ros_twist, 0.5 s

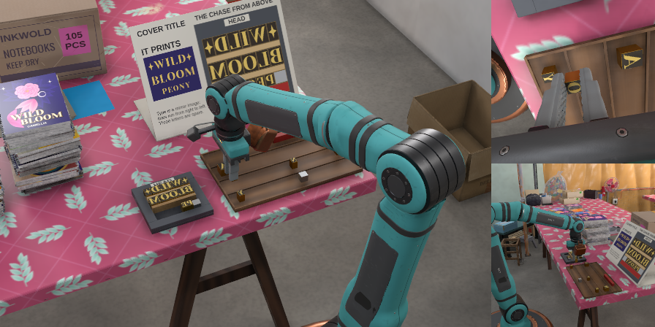R 480 115 73, 1 -1 -100, 100 1 1, 16. Camera -857 647 1378, 69 -29 -66, -40 -92 -1

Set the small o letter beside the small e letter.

twist: {linear: {x: -0.022, y: 0.193, z: -0.014}, angular: {x: 0.00, y: 0.00, z: 0.00}}
gripper: {position: 0.012}
